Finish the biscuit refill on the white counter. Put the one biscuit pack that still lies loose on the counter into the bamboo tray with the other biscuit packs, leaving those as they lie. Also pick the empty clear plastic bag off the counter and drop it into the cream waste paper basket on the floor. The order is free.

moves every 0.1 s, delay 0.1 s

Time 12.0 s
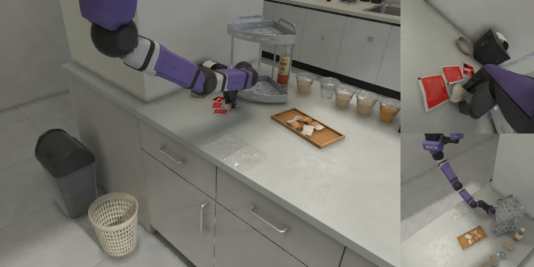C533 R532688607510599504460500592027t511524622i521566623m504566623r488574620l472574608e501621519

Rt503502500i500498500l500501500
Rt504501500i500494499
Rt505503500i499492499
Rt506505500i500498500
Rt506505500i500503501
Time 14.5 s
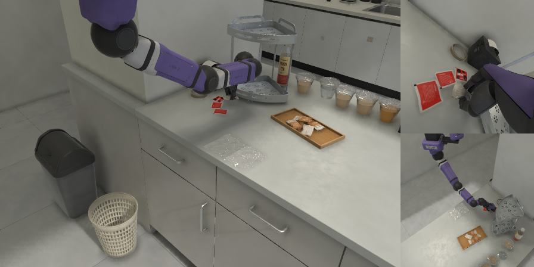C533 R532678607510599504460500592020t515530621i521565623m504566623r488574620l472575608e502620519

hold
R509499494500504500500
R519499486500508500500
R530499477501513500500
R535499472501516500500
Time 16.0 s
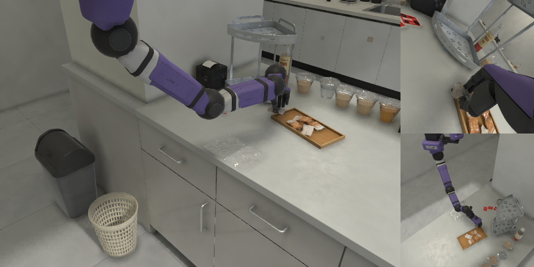C533 R579675572511599502533495594020t515530621i521565623m504566623r488574620l472575608e506631497

R544497468501520499500
R543498468501520499500
R543498468501520499500
R544497468502520499500
R544497467502519499500
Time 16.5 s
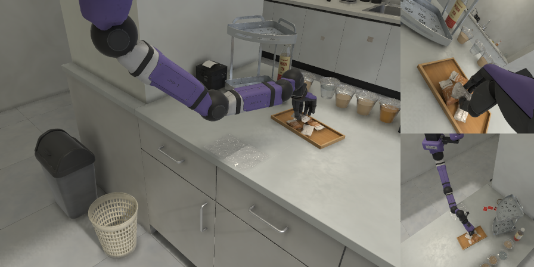C533 R601674556512599501563492577020t515530621i521565623m504566623r488574620l472575608e509630493

R542500467501518499500
R538505471501518499500
R531512477501516499500
R518521487501510499500
R508525495
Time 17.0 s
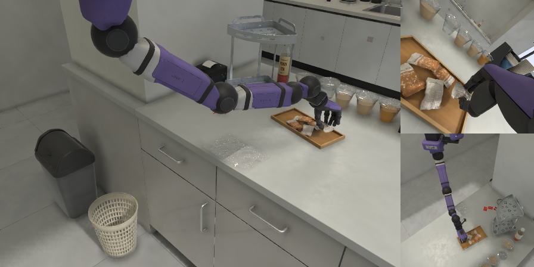C533 R620677541512599500583490555020t515530621i521565623m504566623r488573620l472575608e516623492

R500524501
R499517502
R500509501
hold
hold
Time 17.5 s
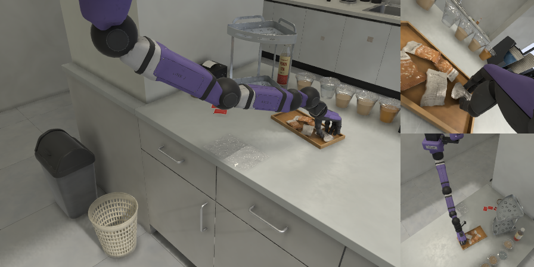C533 R621686541513599500584489554020t515530621i521565623m504566623r488573620l472575608e518619493

hold
hold
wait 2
R500499500t500495501i500504500m500504500r500496500l500498500
Rt500485501i500513500m500512500r500505500l500505499
R500499501t500483501i500516500m500516500r500510500l500510498
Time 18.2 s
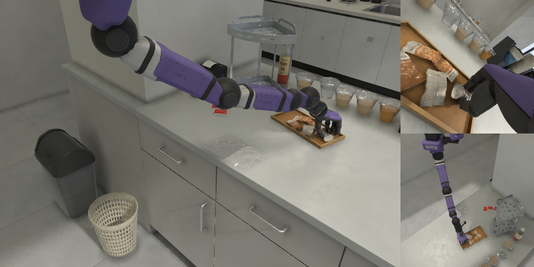C533 R621686541513599500584489554022t515529621i521566623m504566623r488573620l472574608e518619493

Rt500488500
hold
Rl500501500
hold
R500494500t500491500i500509499m500509500r500509500l500508498
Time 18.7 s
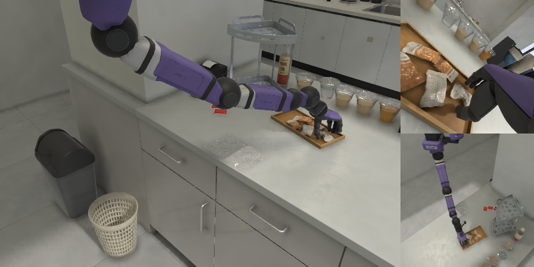C533 R621685541513599500584489554054t515513622i521582623m504582623r488582620l472584606e518619493

R499483500t500488500i500512499m500512500r500512500l500509497
R492476503500500499500l500508497
R480475509501501498500
R466480515502501496500
R455488518503502495500
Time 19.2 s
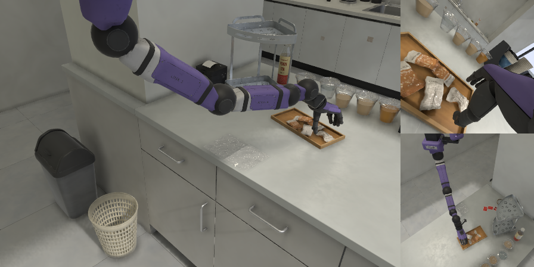C533 R619678542514599500584488554076t515502622i521593622m504594623r488594620l472593603e512626492

R448497519503502494500
R443501515503502494500
R441502510503502494500
R440502503503503494500
R440502499503503495500
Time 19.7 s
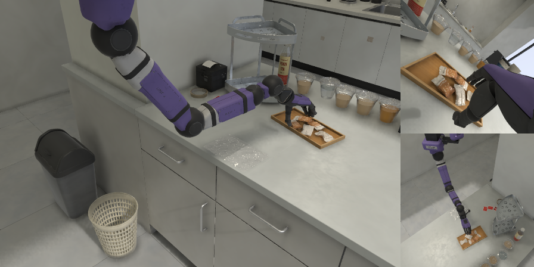C533 R592674550524597505584476550078t515501622i521594622m504594623r488594620l472593603e487646491

R441501495503503495500
R443501490503502495500
R443502485502502495500
R444502480502503495500
R446502477502503495500
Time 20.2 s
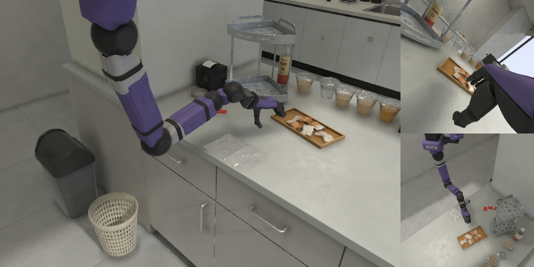C533 R563674547533594509583466544078t515501622i521594622m504594623r488594620l472593603e461657481

R448502473503503495500
R450502469502503496500
R452502466502504496500
R455502463502504496500
R457503459502503496500
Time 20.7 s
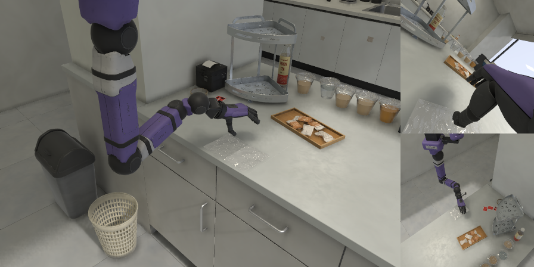C533 R538674533542590512582457538078t515501622i521594622m504594623r488594620l472594603e441659459

R460503456502503496500
R465508458502503496500
R475520467501503497500
R485530478
R493529490
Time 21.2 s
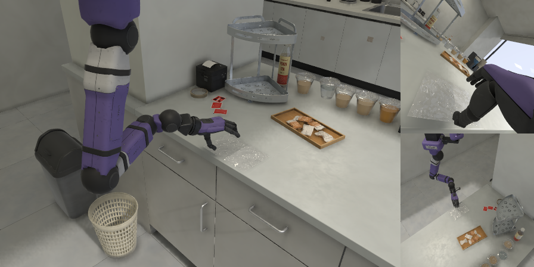C533 R519677513548587513581450532078t515501622i521594622m504594623r488594620l472594603e432651430

R497521497500501500500
R500511500
hold
hold
hold
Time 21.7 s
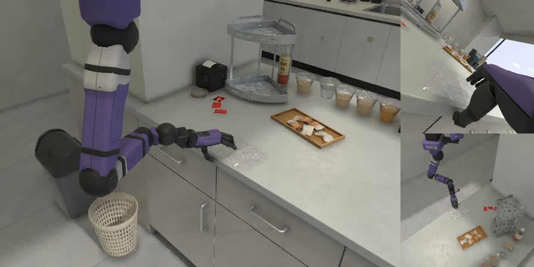C533 R518686510549586512581450531078t515501622i521594622m504594623r488594620l472594603e433649427

R500507500
R500514500
R500517499
R500515499
R499514500
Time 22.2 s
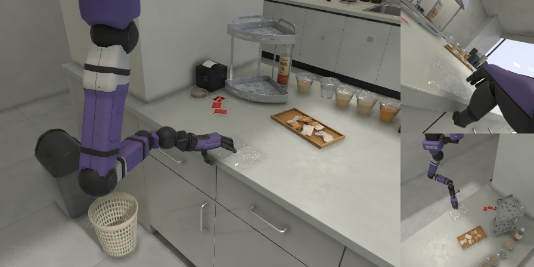C533 R518690510549586512581450531078t515501622i521594622m504594623r488594620l472594603e432649427

R499511500
R500507500
hold
Rm500499500
Rm500498500
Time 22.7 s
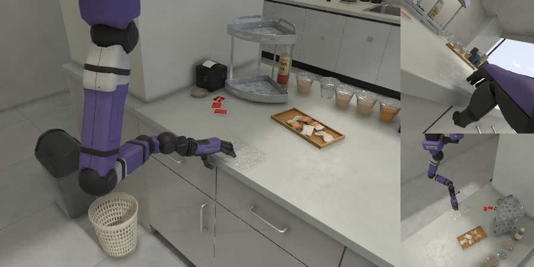C533 R518695510549586512581450531079t515501622i521595622m504596623r488594620l472594603e432649427

hold
Rt500505500i500495501m500494500r500497500l500496502
R499501498
R499500497r500497500l500496502
R498500496t500503500m500494501r500497500l500496501
R498500497r500497500l500496501
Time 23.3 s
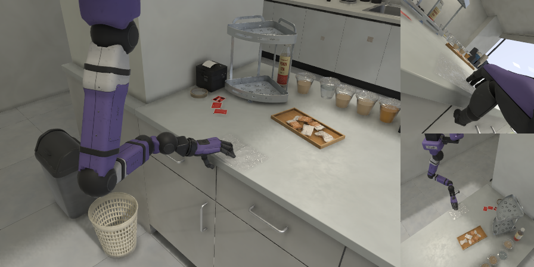C533 R518694509549586512581449531072t515506622i521593622m504592623r488591620l472589604e432649427

R499499497t500502500i500497501m500495500r500497500
R499499497t500502500i500491501r500496500l500501500
R499499497t500502500m500495500
R499499497t500502500m500495500r500496500l500500501
R498499497t500502500i500494500m500495500r500496500l500497501
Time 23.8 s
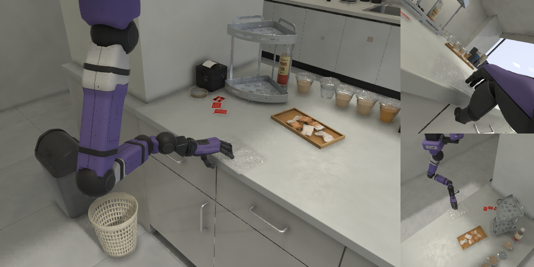C533 R517693508549586512581450531063t515509622i521587623m504587623r488586620l472587605e431648426

R498499497t500503500m500495500r500496500l500496501
R499499497i500495500m500495500r500496500l500495501
R499499497t500503500i500494500m500495500r500495500
R499498497t500503500i500494500m500495500r500495500l500499500
R499498497t500503500i500494500m500495500r500495500l500498501
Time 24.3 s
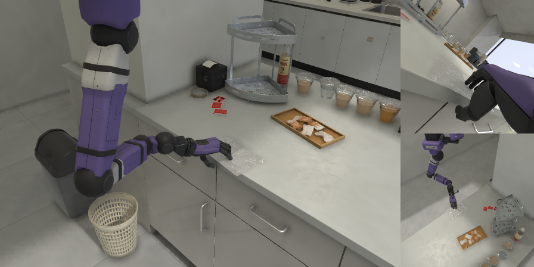C533 R517693507549586512581450531053t515513622i521581623m504580623r488579620l472581606e430648424

R499498497t500503500i500494500m500495500r500494500l500490502
R499498497t500503500i500495500m500495500r500494500l500485501
R499498498t500503500i500495500m500495500r500494500l501496501
R499499498t500504500i500495500m500495500r500494500l501496500
R499499497t500504500i500496500m500495500r500494500l500495500
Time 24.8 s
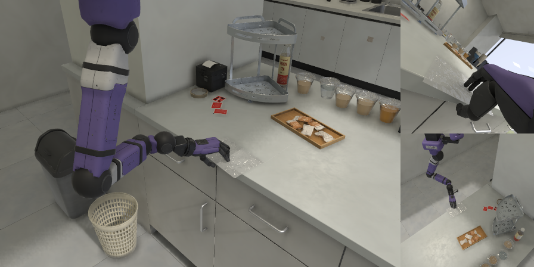C533 R516691505549587512581450531040t515518622i521574623m504572623r488570620l472571608e430647423

R499498497t500505500i500495500m500495500r500494500l500497500
R499498497t500506500i500495500m500494500r500494500l500498500
R499498498t500506500i500495500m500494500r500494500l500493500
R499498497t500506500i500495500m500494500r500494500l500494500
R499498497t500506500i500495500m500494500r500494500l500492499
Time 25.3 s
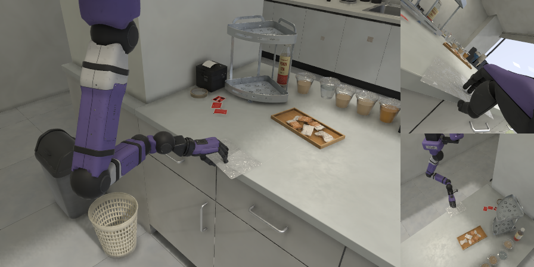C533 R516690504549587512581450531025t515525622i521567623m504564623r488560620l472563608e429646422

R499498497t500506499i500494499m500494499r500494499l500492499
R499499498t500506500i500495499m500494500r500494499l500494499
R499500498t500505500i500496499m500494500r500494500l500498500
R499500498t500505500i500499500m500495500l501499500
R498501498t499506500m500493499r500496500l500497500
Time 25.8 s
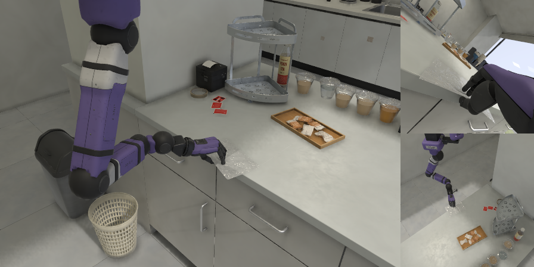C533 R515689503549586512581450531009t516534622i521559622m504557624r488551620l472555607e429645420

R498501498t499506500m500493499l500495499
R498502498t500506500i500497500m500497499
Rt500506499i500496499
Rt500507499i500495499
Ri500496499
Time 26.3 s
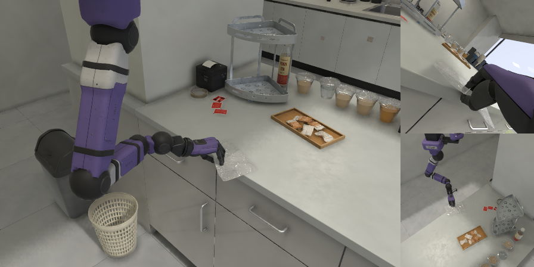C533 R515689502549586512581450531001t515541622i521557622m504556624r488548619l472550606e430645419

Rt500506500
Rt500506500i500495499
Rt500506499
R499501500
R499496500t501505498i500499500
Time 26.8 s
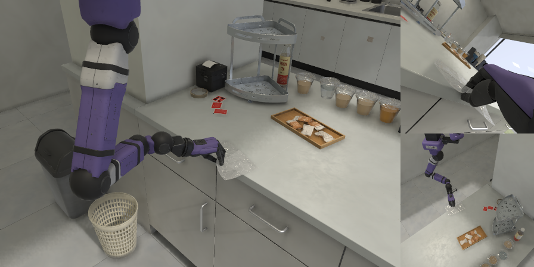C533 R515689502549586512581450531000t514543624i522555621m504556624r488548619l472550606e430645419

R498488500t502517493i499493498m501493497
R498479499t504529485i499486495m501491496
R498473499t505532482i498484494m501491495
R497471499t504529484i498486495m500491496
R497473500t504527486m500492496
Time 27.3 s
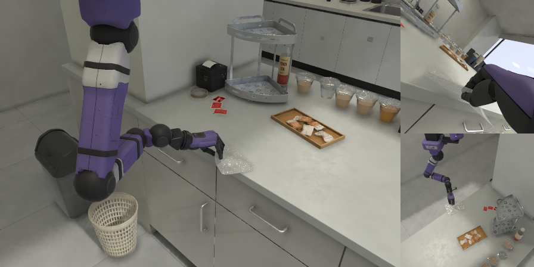C533 R514681502549587512581450531000t513545623i520555621m504554623r488548619l472550606e434644417

R498479500t505525487i501487496
R499485500t505524488m501493497
R499492500t504524488i500488496
Rt504523488
Ri499489496
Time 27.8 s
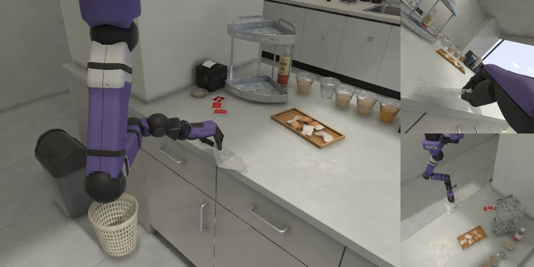C533 R513672502549587512581450531000t514545623i522555621m503553623r488548619l472550606e441644416

Rt503523489
Rt503522489
hold
hold
Rm501494497
hold
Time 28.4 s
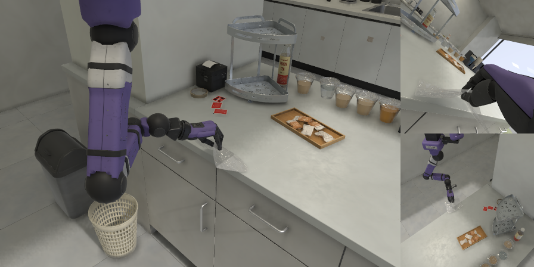C533 R513672502549586512581450531000t515545623i522555621m503553623r488548619l472550606e441644416

hold
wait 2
R497499509500496500500
R493499519500491500500
R488499530501486500500
R484499538501483500500
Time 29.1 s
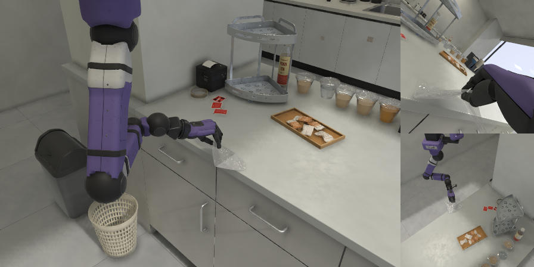C533 R511672505548587514579450535000t515545623i522555621m503553623r488548619l472550606e440644416

R480499545501481501500
R477498548501480501500
R471499545501479501500
R465500541501478500500
R459500536501478500500
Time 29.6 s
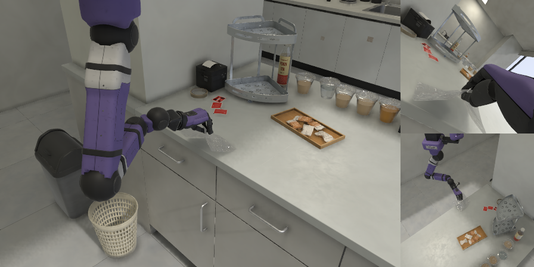C533 R503672525541587528567450556000t514545623i522555621m503553623r488548619l472550606e436646419

R454499532501479501500
R451499527501479501500
R450499525501479501500
R449500524500479501500
R449500525500479501500
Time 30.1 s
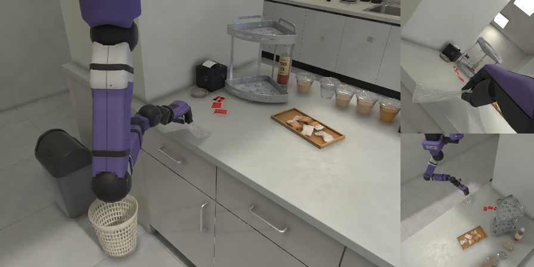C533 R478672543527587542540450577000t514545623i522555621m503553623r488548619l472550606e444646418

R451500530500479501500
R453500535501480501500
R456500541501483501500
R458499543500484501500
R459499544500485501500
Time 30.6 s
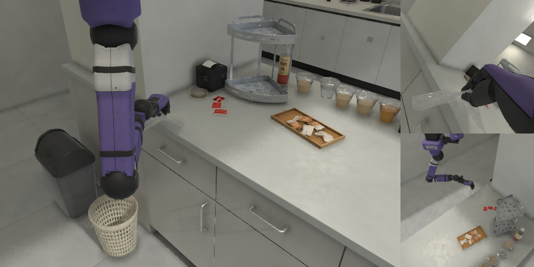C533 R454672558511587549513450586000t514545623i522554621m503554623r488548619l472550606e448650427

R459499544500487501500
R458500543500488501500
R457500542500488501500
R455500538500489501500
R453500534500489501500
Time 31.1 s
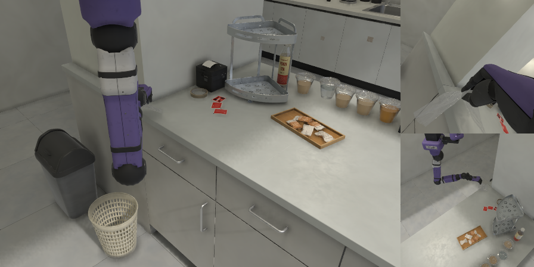C533 R433672580499587550494450587000t514545623i522554621m503554623r488548619l472550606e448658450

R450501528500488501500
R449506521499488500500
R456522511496490500500
R465539505493492499500
R476552500491494498500
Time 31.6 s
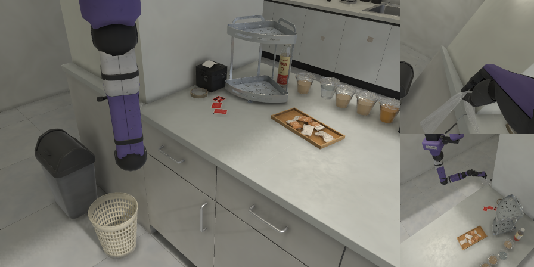C533 R408675593489588546478452585000t513545623i522554621m503554623r488548619l472550606e446659468

R481555500490496497500
R484557499490497497500
R485557498490497497500
R487557497489497497500
R487557498490496497500
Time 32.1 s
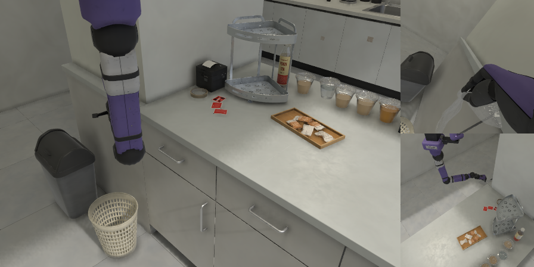C533 R398703592490595530469468590000t513545623i522554621m503554623r488548619l472550606e443659475

R486557498490496496500
R486557497490497496500
R485556497490497496500
R485556496490497496500
R484551496491496497500
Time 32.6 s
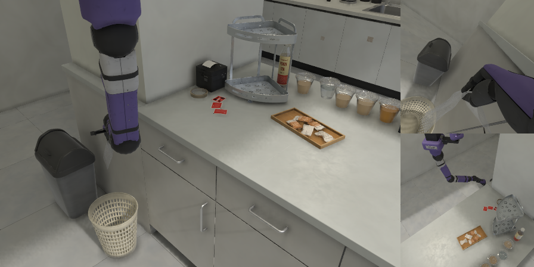C533 R391732590496599512462487592000t513545623i522554621m503554623r488548619l472550606e437657488

R483545495492496497500
R484532494494496498500
R486521494496497498500
R492511495498498499500
hold
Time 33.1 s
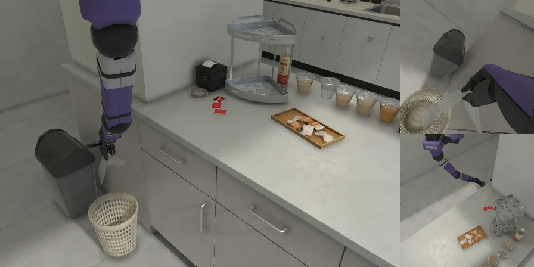C533 R384752587500600500456499590000t513545623i522554621m503554624r488548619l472550606e427649505

hold
hold
hold
R500500500
hold
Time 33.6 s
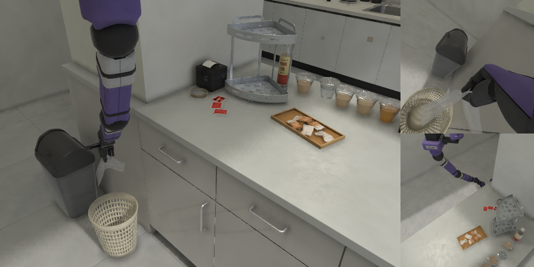C533 R383753586500600500456500590000t513545623i522554621m503554624r488548619l472550606e426648507

hold
hold
hold
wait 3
R500503500e501505498
R500507500e501509498
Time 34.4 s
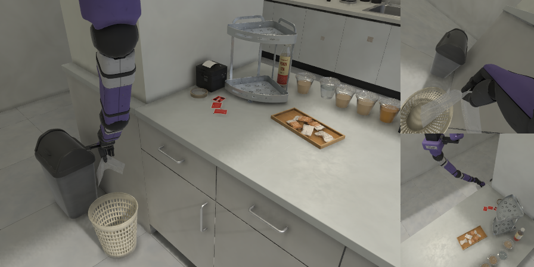C533 R383753586500600500456500590000t513545623i522554621m503554624r488548619l472550606e426648507

R500513499e501514499
R500517500e500517500
R500521500e500521501
R500525500e498520504
R500527500e496517508
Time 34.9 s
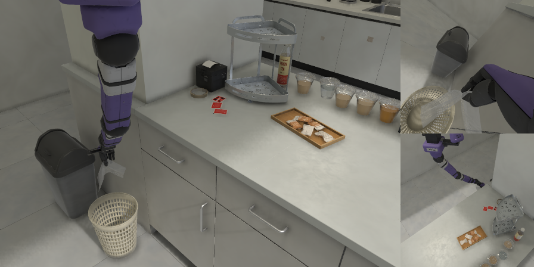C533 R383760586500600500456500590000t513545623i522554621m503554624r488548619l472550606e426655507

R499526501e496517508
R500523501e499521503
R500522500e500523500
R501523499e500523500
R500523500e499521502
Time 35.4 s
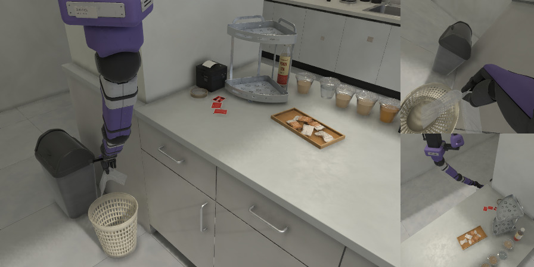C533 R383773586500600500456500590000t513545623i522554621m503554624r488548619l472550606e425665509

R500522501e500522500
R500522500e500523500
R500522499e501523499
R500521499e501523499
R500520501e501523498
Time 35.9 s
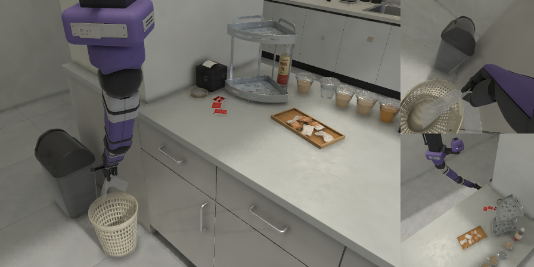C533 R383784586500600500456500590000t513545623i522554621m503554624r488548619l472550606e425676509

R500522500e500522501
R500522500e500522501
R499521500e500522499
R500522500e500522500
R500523500e500522501
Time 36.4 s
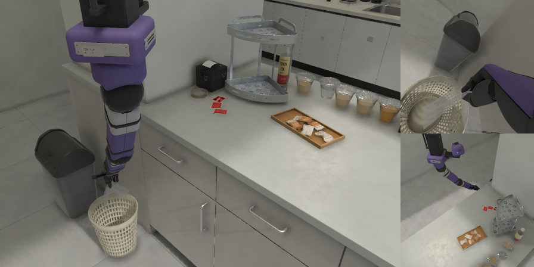C533 R383795586500600500456500590000t513545623i522554621m503554624r488548619l472550606e425687509

R500522501e500523500
R500521501e501524499
R500523500e500523500
R500523500e500524499
R500523500e501524499
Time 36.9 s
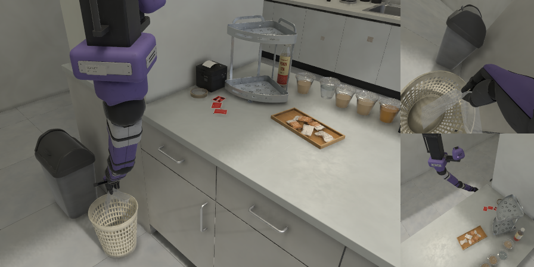C533 R383806586500600500456500590000t513545623i522554621m503554624r488548619l472550606e425698509

R500523500e500523500
R500523500e500523500
R500520501e502526495
R500516500e505529489
R500512499e504521492
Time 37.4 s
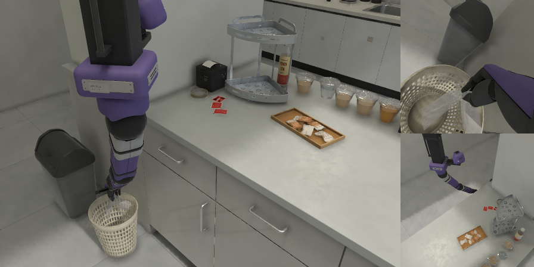C533 R383817587500600500456500590000t513545623i522554621m503554624r488548619l472550606e425710508

R500507499e502511497
hold
hold
hold
hold
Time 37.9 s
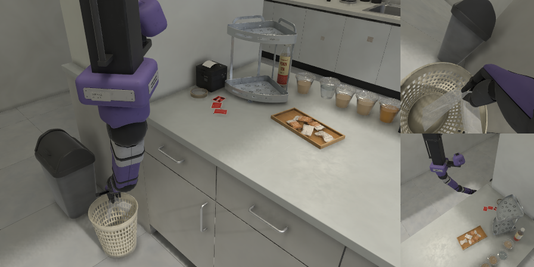C533 R383820587500600500456500590000t513545623i522554621m503554624r488548619l472550606e427716506

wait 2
Rt504521490
R500499500t503509495i499499500m501502499r499509502l498508502
R500498500t502483501i501518503m500517501r498527503l497524502
R500498500t502467500i500527502m499531500r499534501l499533499
R501499499t501459500i499530501m501525500r500532498l502530496
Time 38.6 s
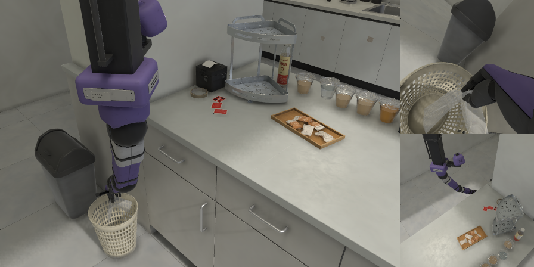C533 R383820587500600500456500590000t514544622i522559622m504559624r486559622l470559608e427716506

R501499499t500472499i499520499m501516499r502517497l503517496
R500498500t500488498m501509499r501508498l502509497
R500498500
R500498500
R500497500
